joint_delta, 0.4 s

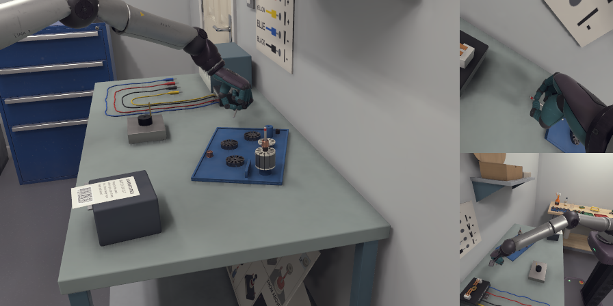R joints -21 80 7 32 -47 52 65, 785 209 26, -4 -10 -99, 93 -37 0, 0, tips 18 37 106, 19 52 108, 7 45 64, -10 42 58, -22 41 52. Torso joints 767. Base. Camera 386 -955 469, 27 86 -42, 95 -32 -4

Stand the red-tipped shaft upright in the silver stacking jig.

R464493366500653483458500t500503499i501496497m500500501r500500500l500500500 B500500500
